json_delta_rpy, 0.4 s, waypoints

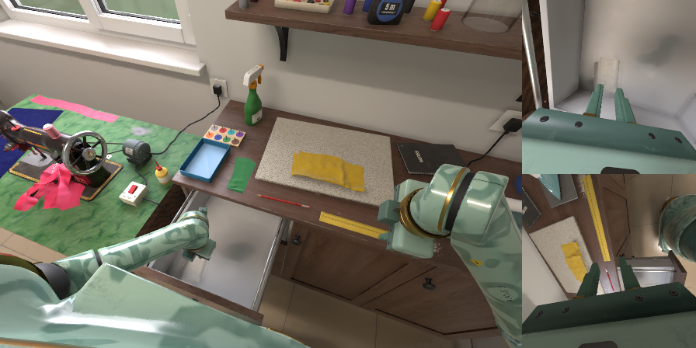R 386 -138 1028, 33 1 -94, -94 -2 -33, 35. L 289 311 705, 1 19 -98, 0 -98 -19, 22. Base. Head 20 52. Camera 110 26 1454, 58 21 -79, 34 -94 0

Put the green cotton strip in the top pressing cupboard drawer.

{"right": {"position": {"x": 0.0, "y": 0.1, "z": 0.1}}, "left": {"position": {"x": -2.1, "y": -4.0, "z": 6.1}, "rotation": {"roll": -0.6, "pitch": 0.5, "yaw": 0.0}, "grip": 0.22}, "base": {"forward": 0.2, "left": 0.0, "turn_left": 0.0}, "head": {"pan": -0.1, "tilt": 0.0}}
